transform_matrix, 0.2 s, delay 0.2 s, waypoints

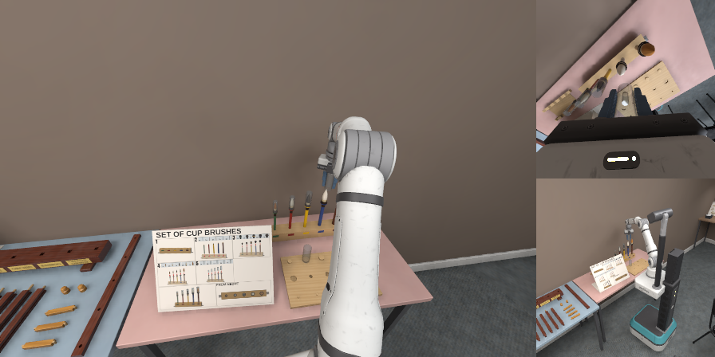R 629 -265 324, -1 0 -100, -62 -78 0, 30. Base. Camera 10 131 819, 81 -18 -56, -22 -98 0
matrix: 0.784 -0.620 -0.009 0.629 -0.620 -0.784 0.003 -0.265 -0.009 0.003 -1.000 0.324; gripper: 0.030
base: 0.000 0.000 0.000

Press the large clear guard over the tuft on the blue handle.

matrix: 0.787 -0.617 -0.005 0.655 -0.616 -0.787 0.009 -0.273 -0.009 -0.004 -1.000 0.317; gripper: 0.001
base: -0.001 0.000 0.000
